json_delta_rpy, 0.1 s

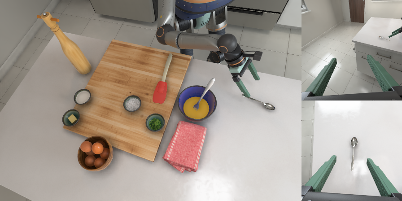R 634 -166 998, 54 32 -78, 51 -86 -1, 80. L 290 347 1244, 86 -22 -46, -25 -97 -1, 80. Camera 890 -621 1775, -45 7 -89, 41 90 -14

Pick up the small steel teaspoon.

{"right": {"position": {"x": 0.0, "y": -0.1, "z": 0.0}}, "left": {"position": {"x": 0.0, "y": -0.1, "z": 0.0}}}
